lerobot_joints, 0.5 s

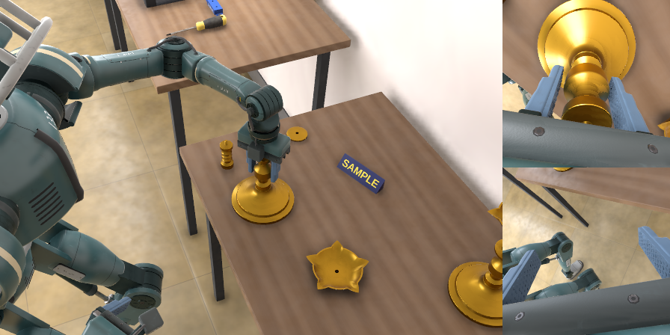R joints 4 69 25 125 -63 87 -15, 345 -270 277, 23 70 -67, 84 -49 -23, 110. L joints 72 42 -70 92 -104 98 108, 501 220 103, 0 1 -100, 87 -48 0, 50. Torso joints 310. Base. Camera 507 -647 1032, -3 69 -73, 100 4 0
{"right_j1.pos": 4.0, "right_j2.pos": 69.0, "right_j3.pos": 25.2, "right_j4.pos": 124.7, "right_j5.pos": -62.6, "right_j6.pos": 86.7, "right_j7.pos": -15.3, "right_grip.pos": 100, "left_j1.pos": 71.8, "left_j2.pos": 42.0, "left_j3.pos": -70.1, "left_j4.pos": 92.0, "left_j5.pos": -103.5, "left_j6.pos": 98.0, "left_j7.pos": 107.8, "left_grip.pos": 46, "t1.pos": 309.9, "forward.pos": 0.0, "left.pos": 0.0, "turn_left.pos": 0.0}

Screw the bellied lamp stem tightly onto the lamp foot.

{"right_j1.pos": 4.0, "right_j2.pos": 68.9, "right_j3.pos": 25.2, "right_j4.pos": 124.7, "right_j5.pos": -62.6, "right_j6.pos": 86.7, "right_j7.pos": -15.3, "right_grip.pos": 100, "left_j1.pos": 70.1, "left_j2.pos": 41.5, "left_j3.pos": -67.7, "left_j4.pos": 92.1, "left_j5.pos": -104.9, "left_j6.pos": 99.3, "left_j7.pos": 139.5, "left_grip.pos": 11, "t1.pos": 309.9, "forward.pos": 0.2, "left.pos": 0.0, "turn_left.pos": 0.0}
